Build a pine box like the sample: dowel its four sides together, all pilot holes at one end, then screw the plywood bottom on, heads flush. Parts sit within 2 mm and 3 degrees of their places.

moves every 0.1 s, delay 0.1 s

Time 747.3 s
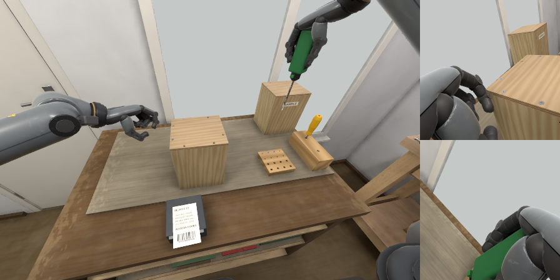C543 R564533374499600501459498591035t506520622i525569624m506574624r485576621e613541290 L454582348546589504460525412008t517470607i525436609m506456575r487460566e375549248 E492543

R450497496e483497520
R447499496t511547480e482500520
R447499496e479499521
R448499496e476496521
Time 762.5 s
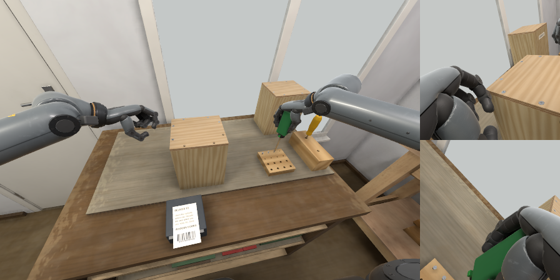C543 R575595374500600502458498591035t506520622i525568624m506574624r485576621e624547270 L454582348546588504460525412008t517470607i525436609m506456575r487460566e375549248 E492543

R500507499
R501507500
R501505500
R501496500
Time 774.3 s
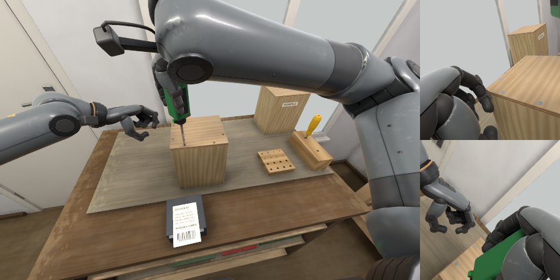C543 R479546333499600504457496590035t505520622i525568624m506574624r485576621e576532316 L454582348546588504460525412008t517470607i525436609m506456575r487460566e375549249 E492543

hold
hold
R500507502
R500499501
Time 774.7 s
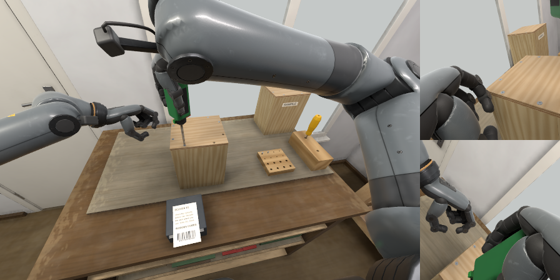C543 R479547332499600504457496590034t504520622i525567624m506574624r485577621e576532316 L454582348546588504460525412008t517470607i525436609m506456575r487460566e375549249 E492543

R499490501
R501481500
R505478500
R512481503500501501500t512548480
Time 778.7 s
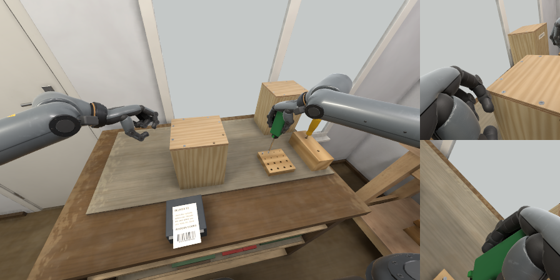C543 R567595372499600502459498591035t505520622i525568624m506574624r485576621e623543271 L454582348546588504460525412008t517470607i525436609m506456575r487460566e375549248 E492543

R500505500
R500505499
R500505499
hold
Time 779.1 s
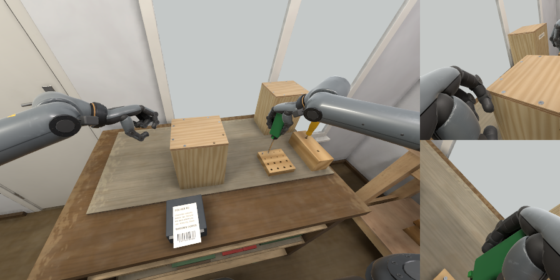C543 R567596373499600503459497591034t504520622i525568624m506574624r485576621e623543272 L454582348546588504460525412008t517470607i525436609m506456575r487460566e375549248 E492543

R501504500
R501497500
R501488500
R500476500
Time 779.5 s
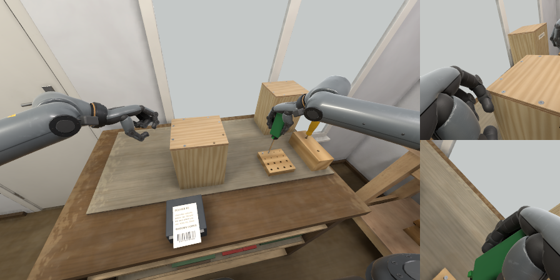C543 R567595372499600502459498591034t504520622i525568624m506574624r485576621e623543271 L454582348546588504460525412008t517470607i525436609m506456575r487460566e375549248 E492543

R499467499
R498457498
R498449499
R496446498
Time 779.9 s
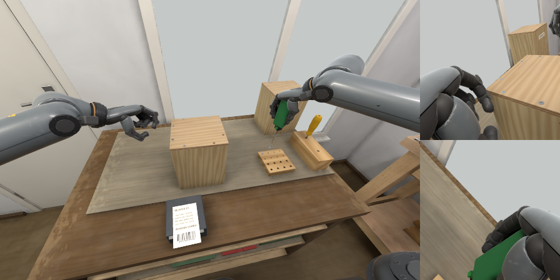C543 R567581372499600502459498591034t504520622i525568624m506574624r485576621e623540271 L454582348546588504460525412008t517470607i525436609m506456575r487460566e375549248 E492543

R493446496
R491446494
R490446494e494497514
R489447494e492496517
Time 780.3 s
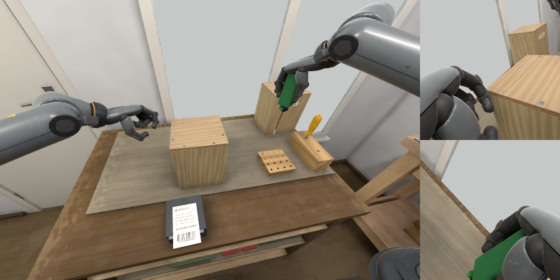C543 R564558370499600502459498591034t504520622i525568624m506574624r485576621e621538274 L454582348546588504460525412008t517470607i525436609m506456575r487460566e375549248 E492543

R489449494
R485456492
R480464488
R472476484
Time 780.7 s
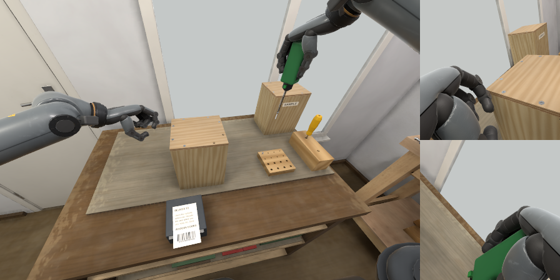C543 R558538367499600502459498591034t504520622i525568624m506574624r485576621e617536282 L454582348546588504460525412008t517470607i525436609m506456575r487460566e375549248 E492543

R465485480
R458493477
R455497475
R454500474
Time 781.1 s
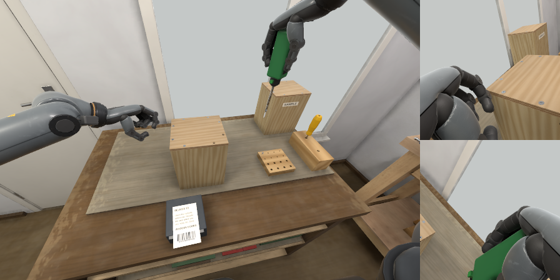C543 R542532358499600502459498591034t504520622i525568624m506574624r485576621e613535288 L454582348546588504460525412008t517470607i525436609m506456575r487460566e375549248 E492543

R453499473
R453499473e482493519
R453499474
R454499474
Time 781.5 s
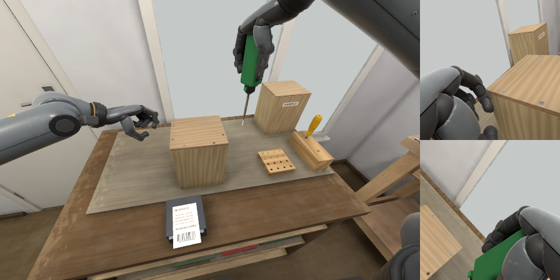C543 R522533347499600502459498591034t504520622i525568624m506574624r485576621e607534296 L454582348546589504460525412008t517470607i525436609m506456575r487460566e375549248 E492543

R456499475
R463501479
R472503484
R485507490
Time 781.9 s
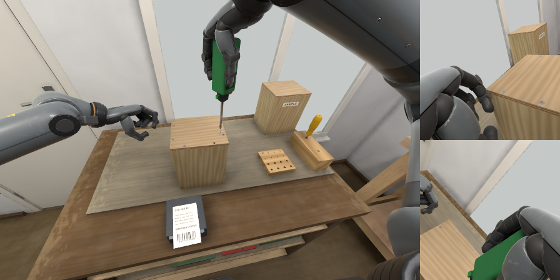C543 R505533337499600502459498591034t504520622i525568624m506574624r485576621e596531304 L454582348546588504460525412008t517470607i525436609m506456575r487460566e375549248 E492543

R495510495
R500507499
hold
hold
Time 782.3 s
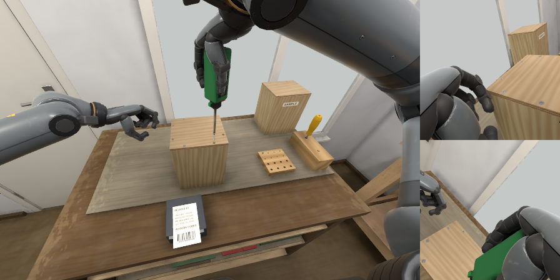C543 R502537336498600502459498591034t504520622i525568624m506574624r485576621e594531306 L454582348546588504460525412008t517470607i525436609m506456575r487460566e375549248 E492543

hold
R500502499
R500506499
R501507499
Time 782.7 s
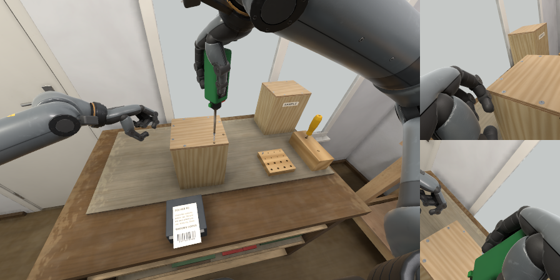C543 R502537335498600502459498591034t504520622i525568624m506574624r485576621e595532306 L454582348547588504460525412008t517470607i525436609m506456575r487460566e375549248 E492543

R500505500
R500504500
R499504499
R500505499
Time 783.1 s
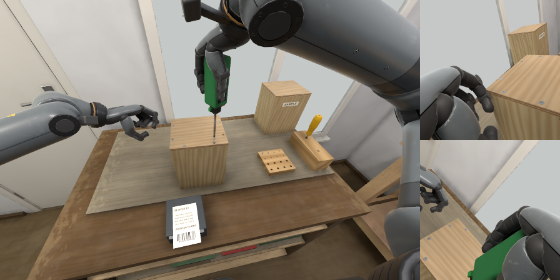C543 R502540336498600502459498591034t504520622i525568624m506574624r485576621e595533306 L454582348546588504460525412008t517470607i525436609m506456575r487460566e375549248 E492543

R500504499
R501502500
hold
hold
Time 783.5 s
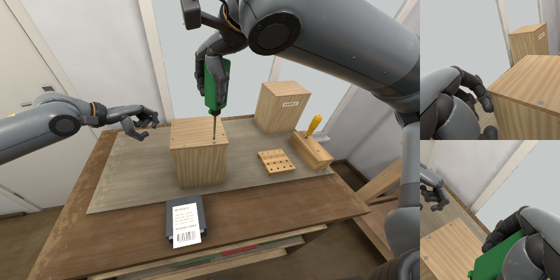C543 R502542336498600502459498591034t504520622i525568624m506574624r485576621e596534306 L454582348546588504460525412008t517470607i525436609m506456575r487460566e375549248 E492543

R500501500
R500502500
R500504500
R500506500
R500508500
